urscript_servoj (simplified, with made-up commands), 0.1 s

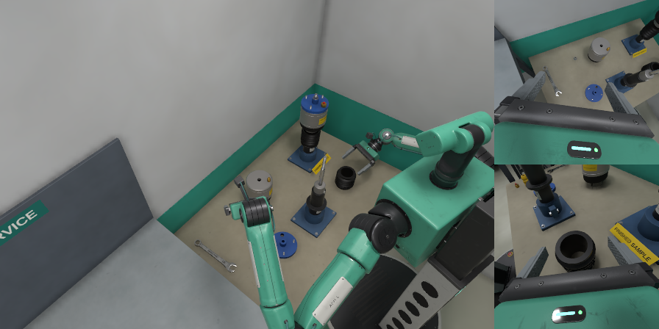R joints 15 49 -33 105 -77 57 -69, 498 -177 743, 9 87 -49, 99 -11 0, 110. L joints -43 69 83 127 -81 88 2, 392 510 1107, 64 -20 -74, -31 -95 0, 110. Torso joints 557. Base. Camera -193 844 2091, 56 -34 -76, -55 -83 -4
right: servoj([0.2637, 0.8538, -0.5703, 1.8355, -1.3414, 0.9911, -1.2001])
right: rq_move(0)
left: servoj([-0.7498, 1.1986, 1.4560, 2.2085, -1.4128, 1.5301, 0.0281])
left: rq_move(0)
set_torso([0.557])
set_base([0.000, 0.000, 0.0000])

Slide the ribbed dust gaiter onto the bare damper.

right: servoj([0.2453, 0.8272, -0.5942, 1.8271, -1.3716, 0.9640, -1.2117])
